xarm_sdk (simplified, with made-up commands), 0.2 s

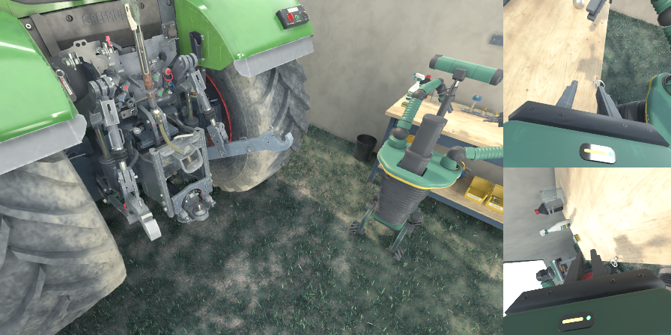R 580 -244 155, 27 88 -40, -23 -35 -91, 17. L 554 -4 149, -4 -67 -74, -100 1 4, 42. Base. Camera -2114 -213 1249, 57 53 -63, 68 -73 0
right.set_servo_cartesian([579.6, -244.4, 154.7, -113.9, 6.4, -19.8])
right.set_gripper_position(133)
left.set_servo_cartesian([553.9, -4.4, 148.9, 176.6, -41.9, -88.3])
left.set_gripper_position(322)
base.move(0.0, 0.0, 0.0)

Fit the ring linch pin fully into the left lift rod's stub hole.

right.set_servo_cartesian([580.0, -250.5, 153.9, -114.1, 6.4, -19.7])
left.set_servo_cartesian([544.1, -13.3, 145.4, 180.0, -35.5, -97.5])
left.set_gripper_position(360)
